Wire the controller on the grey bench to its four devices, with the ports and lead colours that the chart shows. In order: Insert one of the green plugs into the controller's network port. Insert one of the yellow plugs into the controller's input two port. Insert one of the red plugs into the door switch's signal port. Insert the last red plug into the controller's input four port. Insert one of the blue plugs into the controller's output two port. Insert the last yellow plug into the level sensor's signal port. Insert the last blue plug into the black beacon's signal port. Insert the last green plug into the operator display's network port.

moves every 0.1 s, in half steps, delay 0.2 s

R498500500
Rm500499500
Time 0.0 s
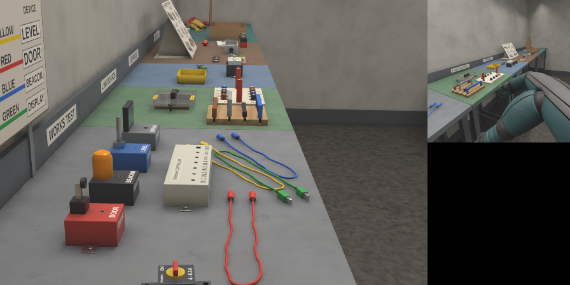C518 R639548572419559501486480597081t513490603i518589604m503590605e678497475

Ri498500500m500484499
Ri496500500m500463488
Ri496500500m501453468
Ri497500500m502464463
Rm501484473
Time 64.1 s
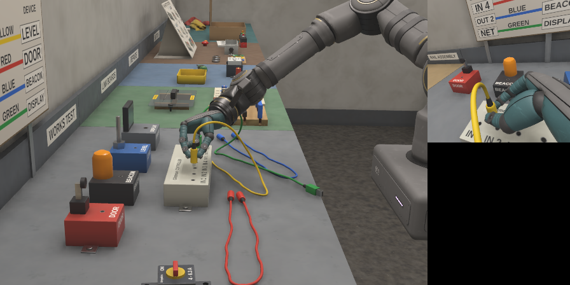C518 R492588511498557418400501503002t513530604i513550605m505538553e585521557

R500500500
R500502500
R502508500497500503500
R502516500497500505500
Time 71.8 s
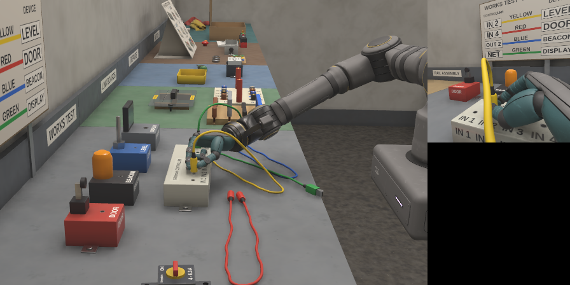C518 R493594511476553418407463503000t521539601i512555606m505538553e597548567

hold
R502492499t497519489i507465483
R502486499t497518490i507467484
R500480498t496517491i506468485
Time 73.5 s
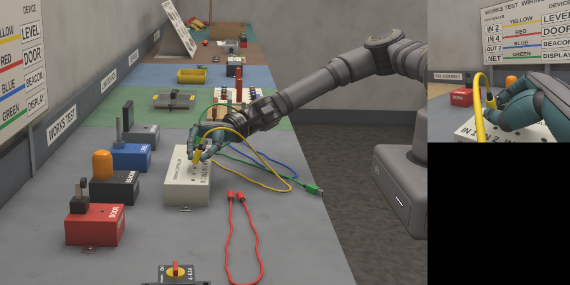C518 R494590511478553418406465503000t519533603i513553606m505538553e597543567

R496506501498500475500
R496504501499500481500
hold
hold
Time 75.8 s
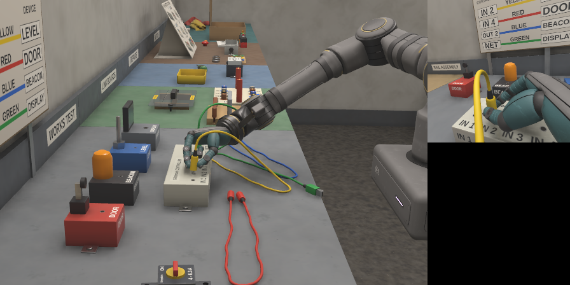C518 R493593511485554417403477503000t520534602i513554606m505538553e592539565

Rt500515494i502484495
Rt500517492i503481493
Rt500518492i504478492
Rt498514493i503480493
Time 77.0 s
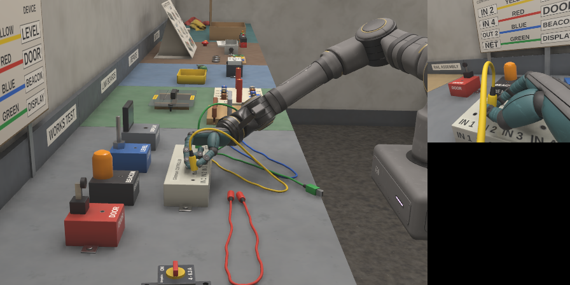C518 R493594511485554417403478503000t523535602i513553606m505538553e592539565

R509508496500500525500t495509496
R507508498501500523500t495512495i502485495
R502508499500500516500t496513494i503482494
Rt496514493i504478492
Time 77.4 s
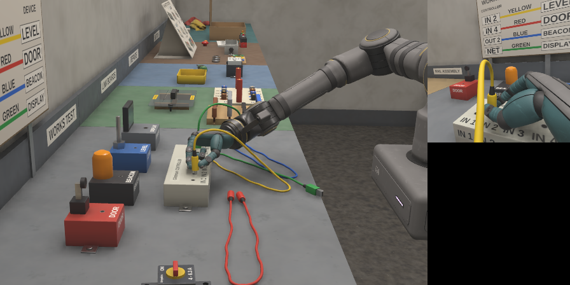C518 R494594511479552417406466503000t523537601i512554606m505538553e596547567

Rt496515493i504476491
Rt496516492i505473489
hold
Ri502472488
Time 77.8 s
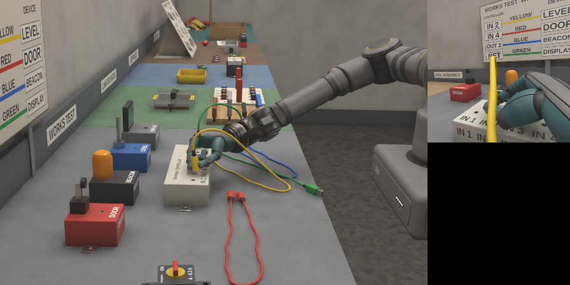C518 R494595511476551417407462503000t525538600i516555607m505538553e597550567

Ri505474489
Rt493511495i504478492
Rt491504499i502486496
Rt490501500i502488496
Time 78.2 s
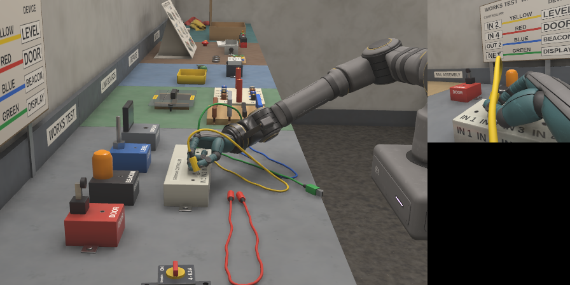C518 R494595511476551417407462503000t527540600i513553606m505538553e597550567

R500496500t490502500
R498492500t491506498i502485495
R498488500t492510496i503484494
R498484500t493513494i503481493
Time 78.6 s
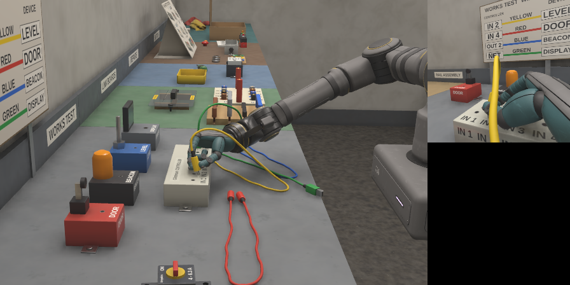C518 R494594511477551417407462503000t525537601i513553606m505538553e597549567

R500482500t494507498i502489497
R500482500
R500486500t494507498
hold
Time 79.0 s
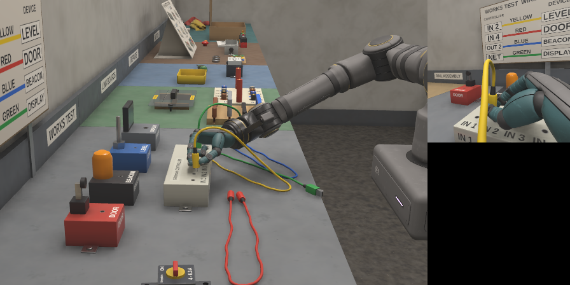C518 R494592511476551417407462503000t522535602i512554606m505538553e598548567

hold
hold
hold
R498504501499500496500
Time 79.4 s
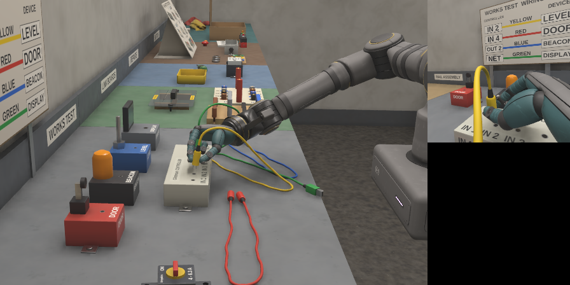C518 R494591511476551417407462503000t520534603i512554606m505538553e598547567

R497510505500500492500
R497514505500500490500
R497514503
R498512501
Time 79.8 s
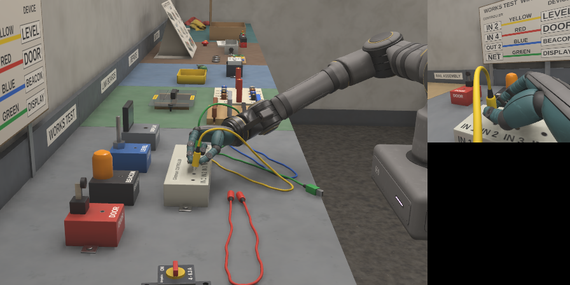C518 R494592511478552417406466503000t520534603i513554606m505538553e596546567

R498512500
R500508500
R500506500
Rt498510495i502487496
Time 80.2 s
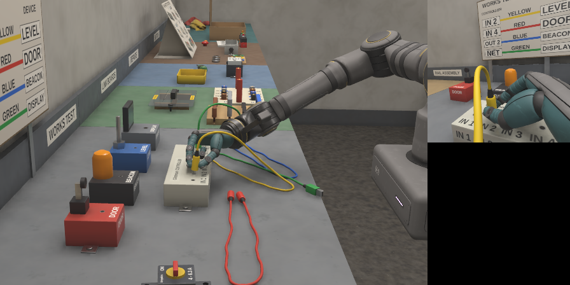C518 R493594511479552417406467503000t520534603i513554606m505538553e596546567

Rt499513494i502484495
Rt500515493i503481494
Rt500516492i504478492
Rt499518491i504476491
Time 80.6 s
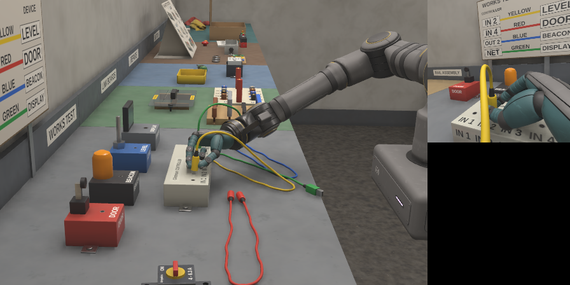C518 R493594512479552417406467503000t521536602i512555606m505538553e596546567

Rt499519489i505474489
Rt497515492i502476490
Rt496510495i499481493
Rt494503499i502487496
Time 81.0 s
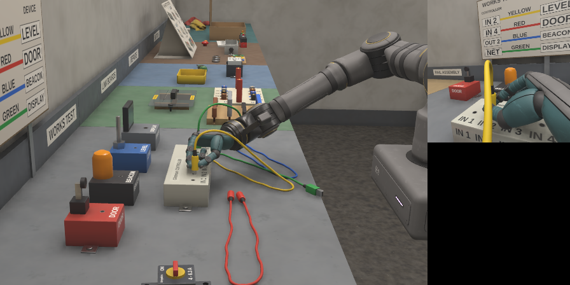C518 R493594511479552417406467503000t524539600i512554606m505538553e596546567

hold
Rt493505499
Ri502488497
Rt494507497
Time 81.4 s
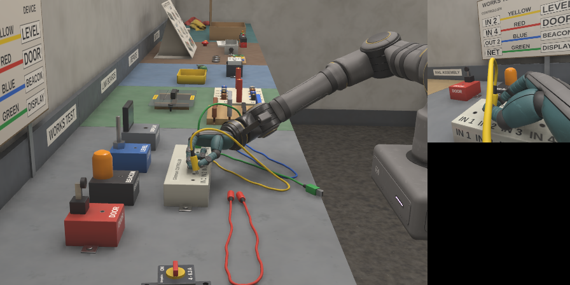C518 R494594511479552417406467503000t524536601i513553606m505538553e596546567

Rt495510496i503485495
R500502500500500502500t495513494i503481493
R500502498499500506500t494509497i502485495
R501504496500500508500t494506498i502488496
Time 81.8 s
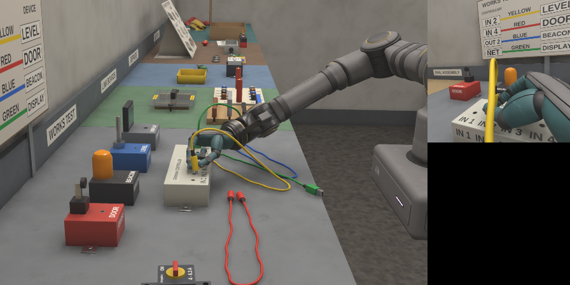C518 R494594511479552417406467503000t524537601i513553606m505538553e596546567

R501506496t494509497i502485495
R500508498501500504500t495511495i503482494
Rt495513494i504479493
Rt495514493i504476491
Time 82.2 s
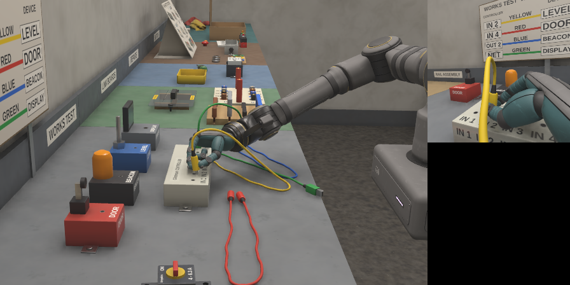C518 R494594511477551417407463503000t524538601i512554606m505538553e597549567

Rt495515492i505473489
Rt494516492i503472488
hold
Rt493514493i505474489
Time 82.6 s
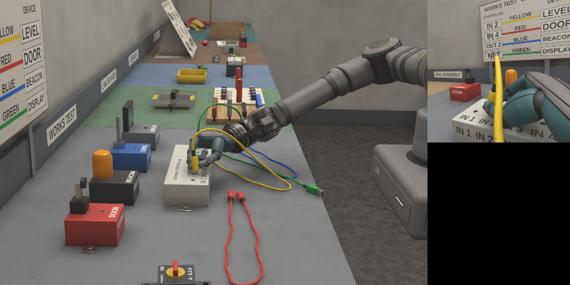C518 R494595511477551417407463503000t526540600i512553606m505538553e597550567

hold
hold
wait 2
R500494500
R500488500t490507497i503481493
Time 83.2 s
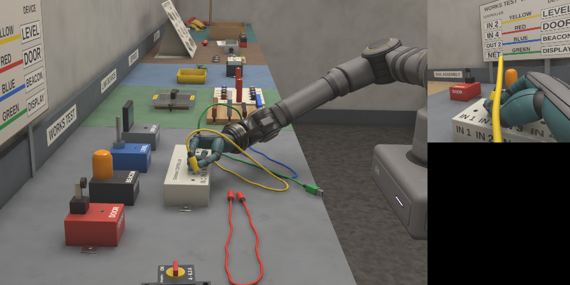C518 R494595511477551417407463503000t527541599i513553606m505538553e597550567

R498482500t489501500i502488496
R498480500t489502500
R498480500t491505498
R500482500t495508497i502488497
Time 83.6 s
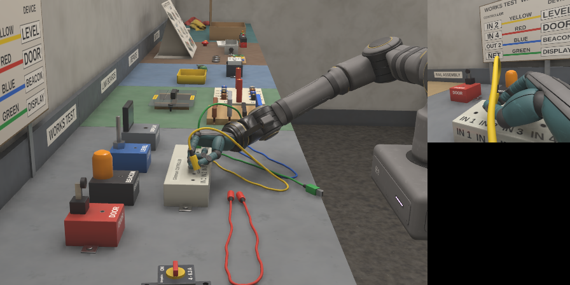C518 R494593511477551417407463503000t523536601i512554606m505538553e597548567

R500488500
hold
hold
hold
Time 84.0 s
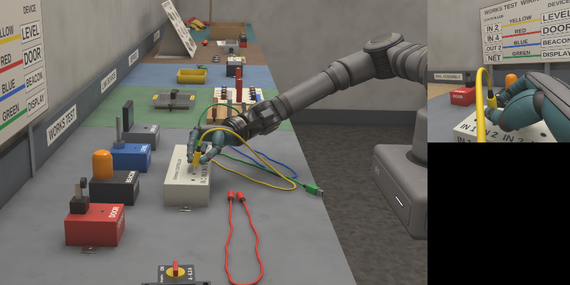C518 R494591511477551417407463503000t519534602i512554607m505538553e598547567

R494502499495500495500
R490506500492500490500
R490510500492500490500
R494512500496500493500
